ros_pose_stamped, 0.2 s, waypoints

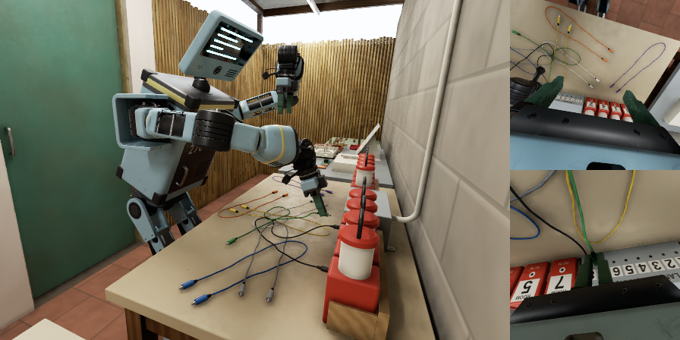R 627 -99 76, 42 1 -91, -6 100 -1, 11. L 414 126 383, 0 0 -100, 0 100 0, 110. Base. Camera 728 -930 413, -37 90 -25, 92 39 3
right_pose: {position: {x: 0.6266, y: -0.0992, z: 0.0759}, orientation: {x: -0.029, y: 0.976, z: 0.001, w: 0.215}}
right_gripper: {position: 0.0107}
left_pose: {position: {x: 0.4139, y: 0.1262, z: 0.3834}, orientation: {x: -0.001, y: 1.000, z: -0.001, w: 0.001}}
left_gripper: {position: 0.1100}
base: {forward: 0.0000, left: 0.0000, turn_left: 0.000}

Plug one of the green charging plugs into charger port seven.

right_pose: {position: {x: 0.6453, y: -0.0925, z: 0.0608}, orientation: {x: -0.003, y: 0.977, z: -0.005, w: 0.215}}
right_gripper: {position: 0.0000}
left_pose: {position: {x: 0.4144, y: 0.1261, z: 0.3837}, orientation: {x: -0.001, y: 1.000, z: 0.000, w: 0.001}}
base: {forward: 0.0003, left: 0.0003, turn_left: 0.000}
